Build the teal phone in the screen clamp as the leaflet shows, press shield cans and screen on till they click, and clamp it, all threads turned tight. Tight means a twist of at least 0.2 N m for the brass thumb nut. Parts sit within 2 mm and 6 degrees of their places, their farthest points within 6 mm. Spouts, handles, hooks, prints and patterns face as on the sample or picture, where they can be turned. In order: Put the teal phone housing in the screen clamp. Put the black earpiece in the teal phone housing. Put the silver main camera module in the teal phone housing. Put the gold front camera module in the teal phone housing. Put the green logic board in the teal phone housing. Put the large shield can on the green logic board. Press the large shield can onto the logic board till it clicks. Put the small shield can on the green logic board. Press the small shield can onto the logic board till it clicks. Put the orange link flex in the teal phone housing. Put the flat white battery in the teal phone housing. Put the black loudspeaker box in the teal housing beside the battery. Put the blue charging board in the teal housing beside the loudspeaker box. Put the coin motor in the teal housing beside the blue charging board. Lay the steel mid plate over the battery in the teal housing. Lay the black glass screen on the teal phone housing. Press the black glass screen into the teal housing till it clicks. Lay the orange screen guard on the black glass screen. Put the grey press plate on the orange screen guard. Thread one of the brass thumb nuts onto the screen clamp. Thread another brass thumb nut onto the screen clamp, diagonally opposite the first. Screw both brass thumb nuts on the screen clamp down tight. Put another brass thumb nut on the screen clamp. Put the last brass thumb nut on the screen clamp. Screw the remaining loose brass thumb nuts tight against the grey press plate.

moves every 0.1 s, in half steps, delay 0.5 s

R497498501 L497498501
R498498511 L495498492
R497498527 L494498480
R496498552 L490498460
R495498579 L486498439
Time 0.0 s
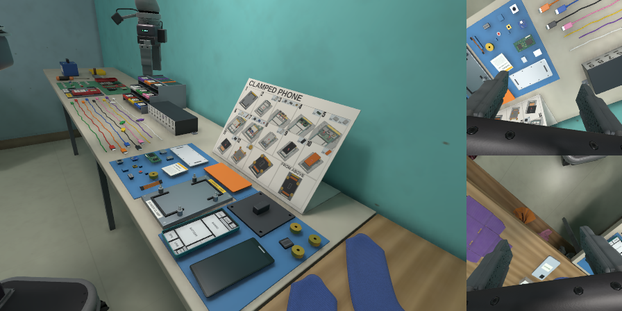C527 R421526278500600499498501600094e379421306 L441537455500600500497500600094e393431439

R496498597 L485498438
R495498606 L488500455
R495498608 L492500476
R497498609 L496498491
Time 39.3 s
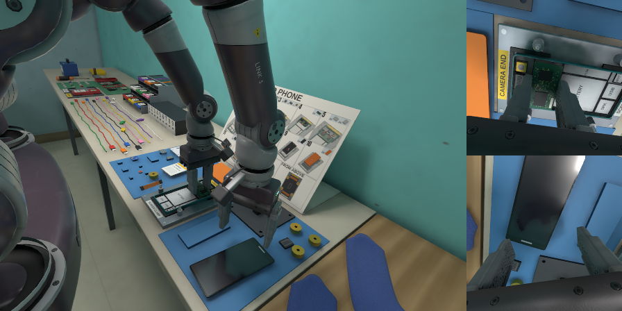C527 R516593344500600500411500545086e487477320 L487601392500600500422500437034e447488379

hold
hold
hold
hold
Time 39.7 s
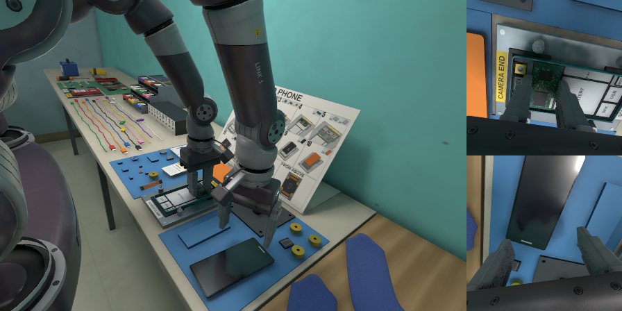C527 R516593344500600500411500545086e487477320 L487602392500600500423500436034e448489379

hold
hold
L498494499501500498463
L498488499
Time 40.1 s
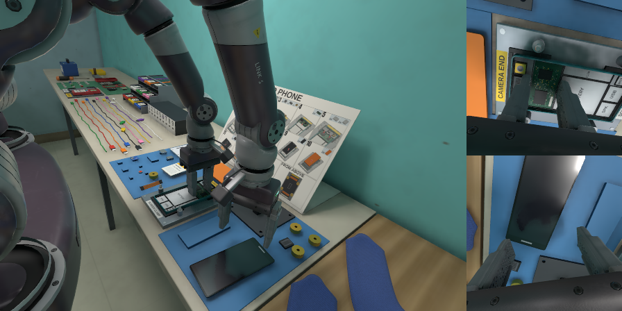C527 R516593344500600500411500545086e487477320 L487602392500600500423500436037e448489379

L497488501500502500500
L497492501
L499498502
L499504502
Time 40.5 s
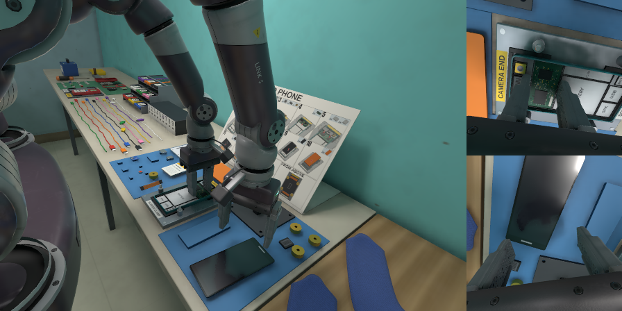C527 R516593344500600500411500545086e487477320 L487602392500600500423500436037e448488379

L497506501
L497506498
hold
L497500498
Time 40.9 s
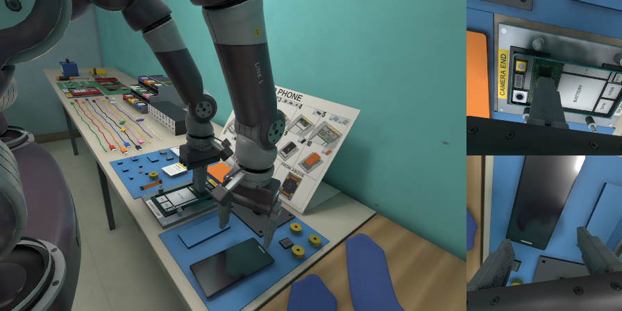C527 R516593344500600500411500545086e487477320 L487601393500600500422500437000e447487379

L497498498
hold
L498494499
L498490499
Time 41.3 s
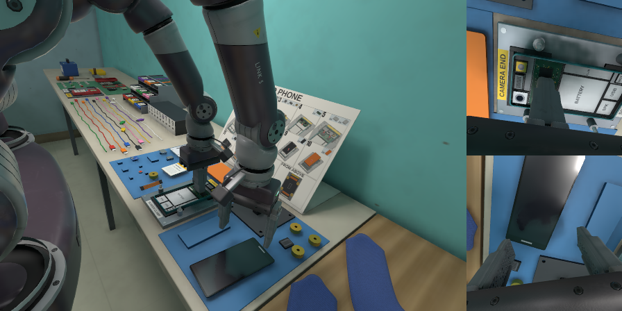C527 R516593344500600500411500545086e487477320 L487602393500600500422500437000e448488379

L497484501
L497478501500500500524
L494472506
L491470511
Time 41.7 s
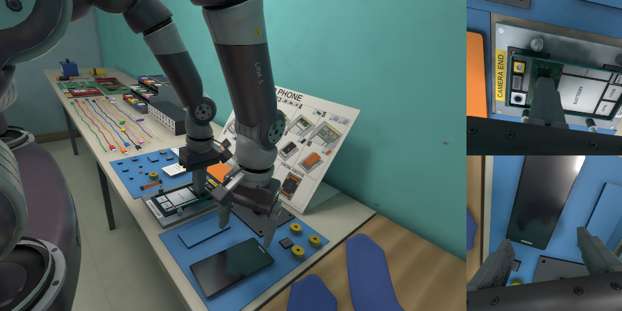C527 R516593344500600500411500545086e487477320 L487602392500600500422500437000e447488379

L488484511
L488498511
L493504507
hold
